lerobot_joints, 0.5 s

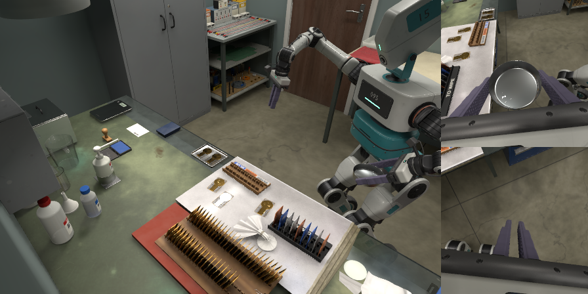R joints 133 53 -122 104 106 -81 44, 486 -290 178, 19 -1 -98, 0 -100 2, 15. L joints 125 118 -111 137 116 -67 -36, 327 270 156, 42 -64 -64, -84 -55 0, 104. Torso joints 250. Base. Camera 1049 967 942, -18 -78 -60, -97 24 -3
{"right_j1.pos": 132.5, "right_j2.pos": 52.9, "right_j3.pos": -122.2, "right_j4.pos": 103.6, "right_j5.pos": 105.9, "right_j6.pos": -80.5, "right_j7.pos": 43.9, "right_grip.pos": 12, "left_j1.pos": 125.3, "left_j2.pos": 118.0, "left_j3.pos": -110.8, "left_j4.pos": 137.5, "left_j5.pos": 115.5, "left_j6.pos": -67.4, "left_j7.pos": -35.9, "left_grip.pos": 82, "t1.pos": 249.8, "forward.pos": 0.0, "left.pos": 0.0, "turn_left.pos": 0.0}

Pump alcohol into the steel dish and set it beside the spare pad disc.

{"right_j1.pos": 132.5, "right_j2.pos": 52.7, "right_j3.pos": -122.2, "right_j4.pos": 103.6, "right_j5.pos": 105.9, "right_j6.pos": -80.5, "right_j7.pos": 44.0, "right_grip.pos": 12, "left_j1.pos": 125.3, "left_j2.pos": 118.2, "left_j3.pos": -110.7, "left_j4.pos": 137.4, "left_j5.pos": 115.7, "left_j6.pos": -67.6, "left_j7.pos": -36.1, "left_grip.pos": 74, "t1.pos": 249.8, "forward.pos": 139.8, "left.pos": 20.9, "turn_left.pos": 16.7}
